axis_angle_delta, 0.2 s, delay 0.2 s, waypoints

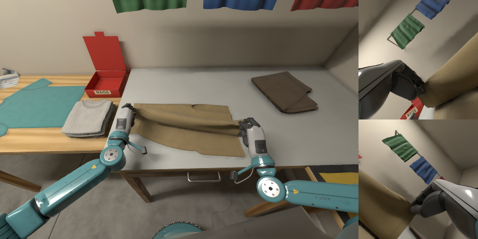R 415 -316 943, 89 -17 -43, 42 -8 90, 0, tips 16 38 125, 22 52 126, 5 51 126. L 588 89 920, 81 -15 -56, -55 10 -83, 2, tips 15 -37 124, 22 -53 126, 6 -54 126. Base. Head -12 50. Camera 139 -16 1370, 63 -13 -77, -21 -98 0

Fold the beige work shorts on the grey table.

right position: 5.5 -1.0 5.0; rotation: -0.50 -0.84 0.21 0.4; thumb: 0.4 3.8 -2.0; index: -0.3 -2.6 -1.3; middle: 0.0 -1.2 -0.7
left position: 2.8 -0.5 2.5; rotation: 0.03 0.99 0.10 0.8; gripper: 0.0; thumb: 0.5 -3.4 -1.7; index: -0.3 2.6 -1.3; middle: -0.1 1.2 -0.7
base: 0.1 0.0 0.0
head: 0.0 -0.1
